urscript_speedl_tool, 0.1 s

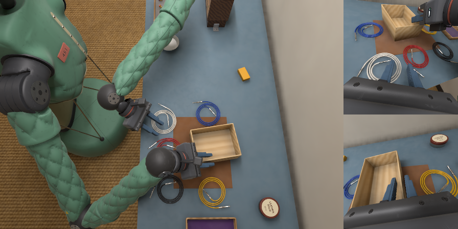R 137 869 153, 80 59 13, 17 0 -99, 22. L -46 888 275, 73 61 -32, -41 0 -91, 34. Camera 924, 1 94 35, 100 -1 0

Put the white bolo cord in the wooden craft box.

speedl(in_tool([0.000, 0.000, 0.000, 0.00, 0.00, 0.00]), a=5) # right
rq_move(204) # right
speedl(in_tool([-0.004, -0.006, 0.008, 0.00, 0.00, 0.00]), a=5) # left
rq_move(175) # left
